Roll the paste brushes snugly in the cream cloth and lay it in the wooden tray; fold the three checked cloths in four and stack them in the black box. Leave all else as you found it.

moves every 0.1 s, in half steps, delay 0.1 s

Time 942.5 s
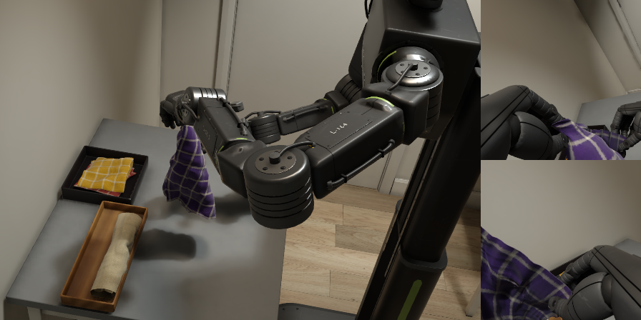C538 R491724536438549439429498571000t513537602i518547605m503547603r489544602l477545592e597701588 L490686514497596529552526418000t512458600i519456605m504455604r490459602l477457592e531637415

R505482549523476486500 L498522502496474498500
R504480545523476486500 L498522502496474498500
R504480545523476488500 L498522502498474498500
R502480542523476486500 L498522502496474498500
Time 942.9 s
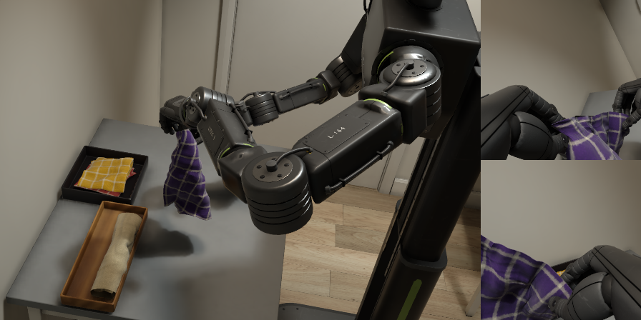C538 R491722543449560439421495561000t513537602i518547605m503547603r489544602l477545592e592695603 L489690515495596526563524426000t512458600i519456605m504455604r490459602l477457592e531641416

R502480540521476486500 L498522502496474500500
R502480538521476486500 L498522502496474500500
R500480536523478488500 L498522502496474500500
R501480534525478490500 L498522504498476498500
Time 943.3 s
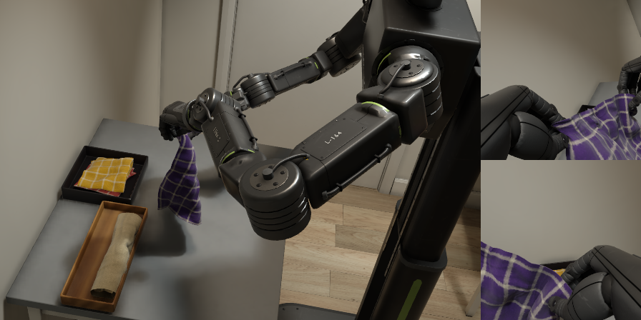C538 R492720549460570441414495551000t513537602i518547605m503547603r489544602l477545592e586688614 L488693515493597524572522434000t512458600i519456605m504455604r490459602l477457592e531646418

R501480530525480492500e463450545 L498522504498478496500
R499480528527482493500 L496520504498480496500
R499480528527482493500 L497522506497480494500
R499480526527482495500 L497520508497480494500
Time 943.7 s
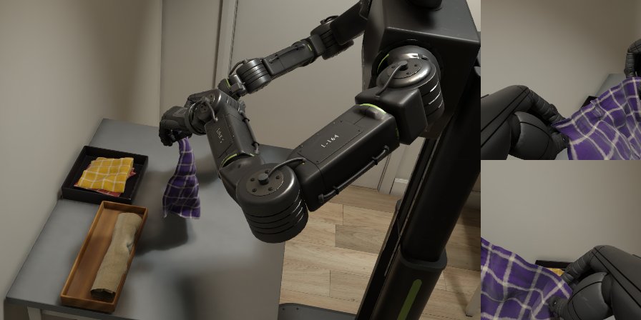C538 R492717555472580448408493539000t513537602i518547605m503547603r489544602l477545592e581680622 L487697516491597521581519444000t512458600i519456605m504455604r490459602l477457592e530650420

R499478526527482495500 L497520510496480496500
R499478526527482495500 L499520512496480496500
R498478524527482495500 L497520512496480496500
R498478522527482495500 L497522514497480494500e485516533
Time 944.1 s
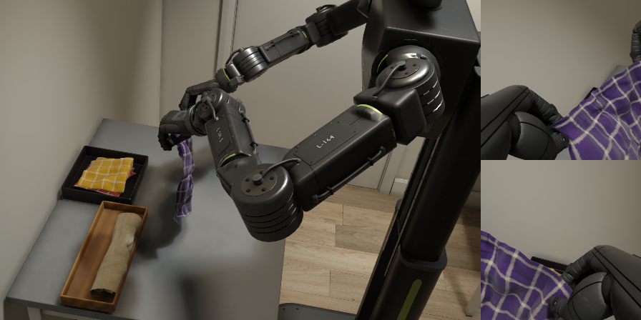C538 R492715559478587456405491530000t513537602i518547605m503547603r489544602l477545592e577674626 L486700517492598519586516452000t512458600i519456605m504455604r490459602l477457592e529654424

R496478520527482495500 L497522514497480494500e485516533
R496478518527482495500 L498522516496480496500e486518535
R496478518527482495500 L498520516496480496500e488518535
R496478516527482495500 L498520518496480496500e488518537
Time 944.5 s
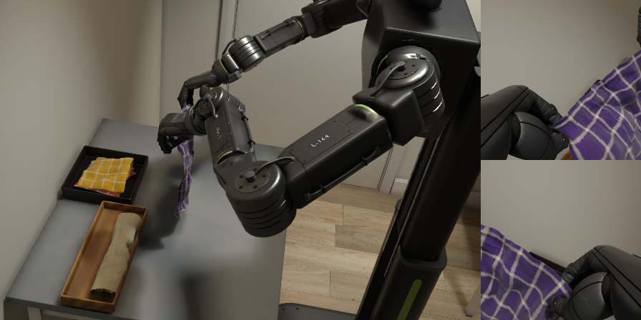C538 R491712563484593468402490519000t513537602i518547605m503547603r489544602l477545592e573670628 L486704519494598517591512461000t512458600i519456605m504455604r490459602l477457592e527656429

R497480514527484495500 L498518516498480496500
R497484508519488496500 L499514512498486496500
hold
hold
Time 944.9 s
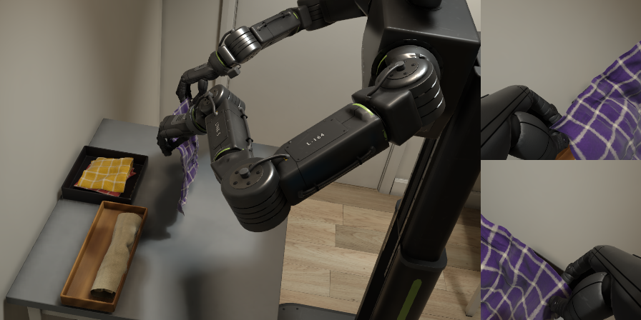C538 R490708566490598481401491508000t513537602i518547605m503547603r489544602l477545592e569666629 L485707522495599514596509472000t512458600i519455605m504455604r490459602l477457592e526659434

R502498500502498500500 L502500500500498500500
hold
hold
hold
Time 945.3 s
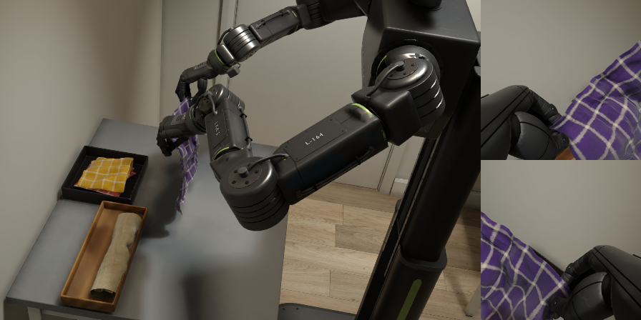C538 R490708567491598483401492506000t513537602i518547605m503547603r489544602l477545592e569665629 L485708522495599514596508474000t512458600i519455605m504455604r490459602l477457592e525660435

hold
R502498498
hold
hold
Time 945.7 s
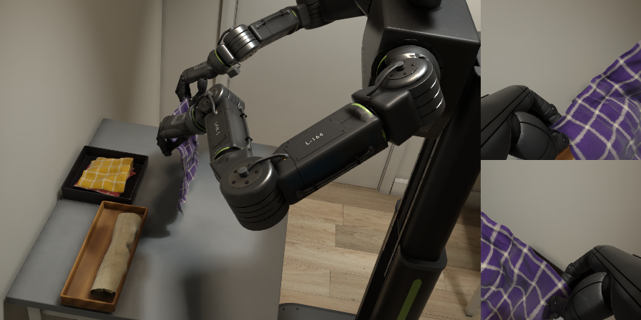C538 R490708567491598483401492506000t513537602i518547605m503547603r489544602l477545592e569665629 L485708522495599514596508474000t512458600i519455605m504455604r490459602l477457592e525660435

hold
hold
hold
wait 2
R500500502 L500500496
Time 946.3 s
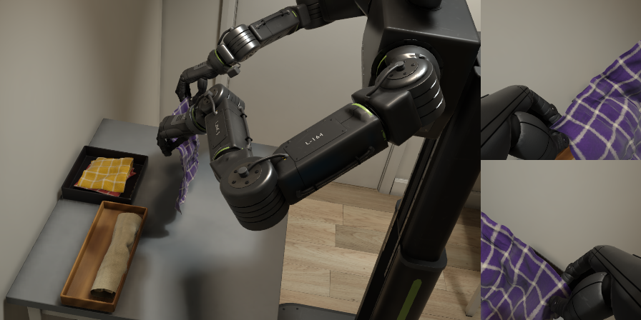C538 R490708567491598483401492506000t513537602i518547605m503547603r489544602l477545592e569665629 L485708522495599514596508474000t512458600i519455605m504455604r490459602l477457592e525660435

R500502504 L496500496
R497502506 L495502493
R497502508 L495502493
R497502508 L495502493
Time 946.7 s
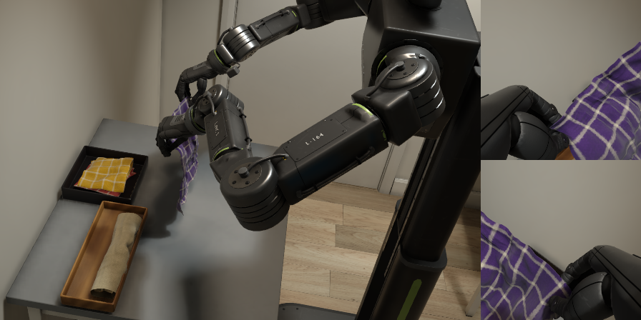C538 R490708567491598483401492506000t513537602i518547605m503547603r489544602l477545592e569665629 L484708522495599514596508474000t512458600i519455605m504455604r490459602l477457592e525660435

R497502508 L495502493
R497502508 L495502493
R497500508 L495502493
R497500508 L497502494
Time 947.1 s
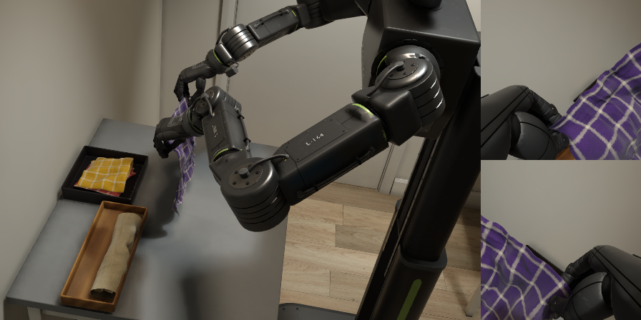C538 R489709568491598483401492506000t513537602i518547605m503547603r489544602l477545592e569665630 L483709521495599514596508474000t512458600i519455605m504455604r490459602l477457592e526660434

R497500508 L497502494
hold
hold
R502500500
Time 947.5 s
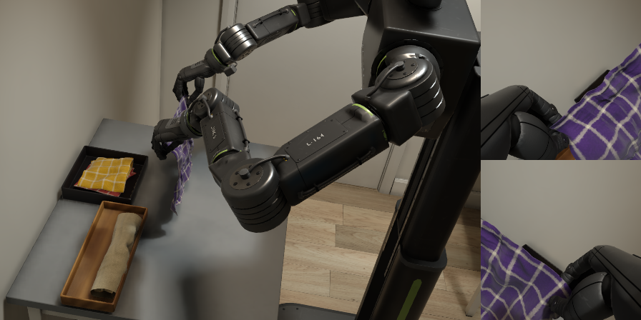C538 R488709570491598483401492506000t513537602i518547605m503547603r489544602l477545592e569664630 L482709520495599514596508474000t512458600i519455605m504455604r490459602l477457592e526659434

hold
hold
hold
hold
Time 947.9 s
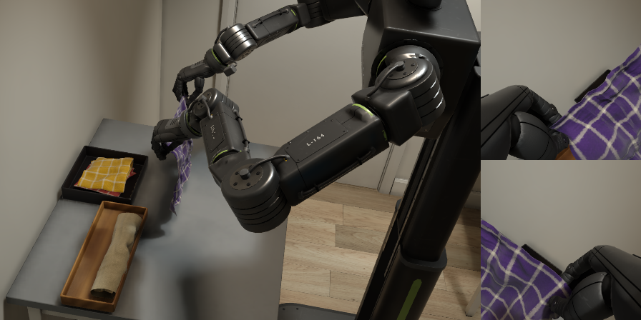C538 R488709570491598483401492506000t513537602i518547605m503547603r489544602l477545592e569664630 L482709520495599514596508474000t512458600i519455605m504455604r490459602l477457592e526659434

hold
R502498498
R502498496
hold
hold
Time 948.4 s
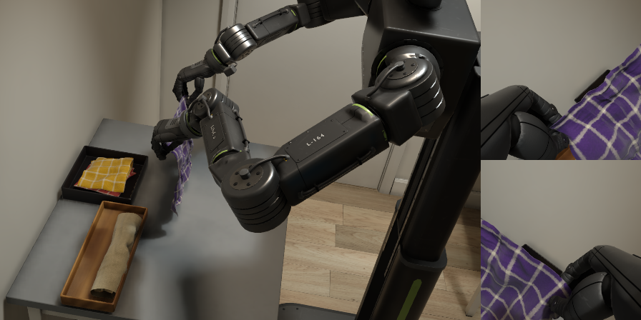C538 R488709570491598483401492506000t513537602i518547605m503547603r489544602l477545592e569665630 L482709520495599514596508474000t512458600i519455605m504455604r490459602l477457592e526659434

hold
R500498502 L500498500
R488498515502502500500 L489500513
R477498532 L475500528500498500500
R468500543502504498500 L466500539
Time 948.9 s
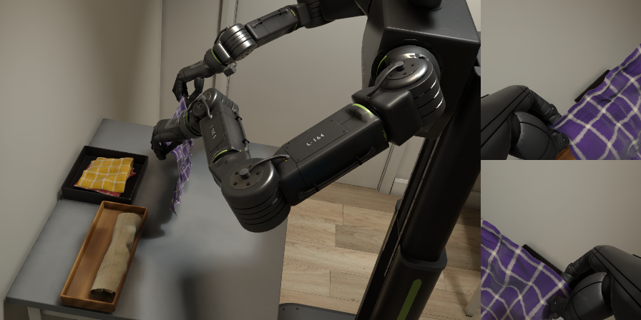C538 R488709570491598483401492506000t513537602i518547605m503547603r489544602l477545592e569664630 L482709520495599514596508474000t512458600i519455605m504455604r490459602l477457592e526659434

R463502547502504498500 L463500545500496498500
R465502545 L466502543
R470502541504504498500 L470502539500496498500
R476502536 L477504532
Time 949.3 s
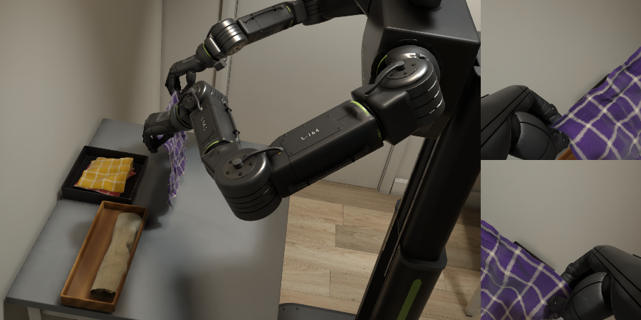C538 R482710577491598485401493508000t513537602i518547605m503547603r489544602l477545592e568663630 L476710527496599514597507475000t512458600i519455605m504455604r490459602l477457592e523660442

R481504530504504500500 L481504526500496500500
R485506525 L486506523
R490510521502502500500 L488510521
R492512517 L492514519
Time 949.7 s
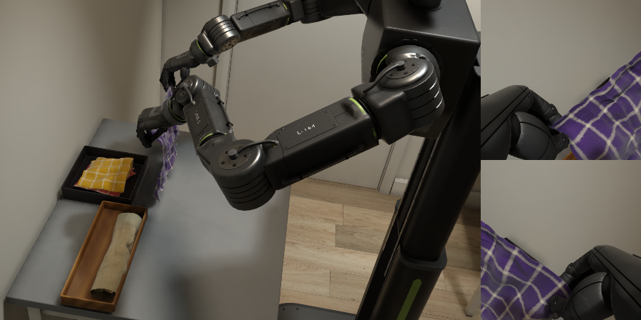C538 R478711582492599486401493509000t513537602i518547605m503547603r489544602l477545592e567662630 L472711532496599514597507477000t512458600i519455605m504455604r490459602l477457592e521661448

R492518515 L492518515e494500523
R495520514 L495520514e496502522
R497522512 L495522510
R497522508 L497522508500500500500
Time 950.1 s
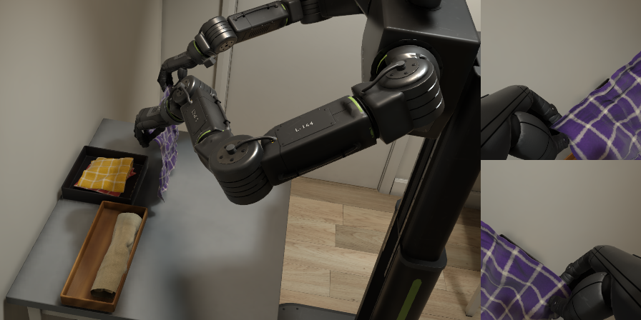C538 R477713585492599487401493510000t513537602i518547605m503547603r489544602l477545592e567662630 L470713535496599513597507477000t512458600i519455605m504455604r490459602l477457592e520661452

R500522504 L502522504
R504522500 L504522502
R510520499 L508520499500500502500
R516518498500500502500e506502503 L516518498
